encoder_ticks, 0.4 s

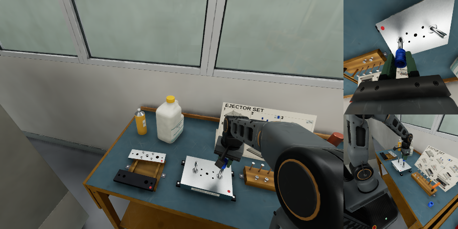R joints -5 10 114 0 56 20, 445 34 165, 0 0 -100, 26 96 0, 25. Torso joints 424. Base. Camera 26 181 687, 79 14 -59, 17 -99 0
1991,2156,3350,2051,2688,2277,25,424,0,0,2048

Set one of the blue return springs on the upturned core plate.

1995,2163,3349,2051,2681,2272,18,424,0,0,2048
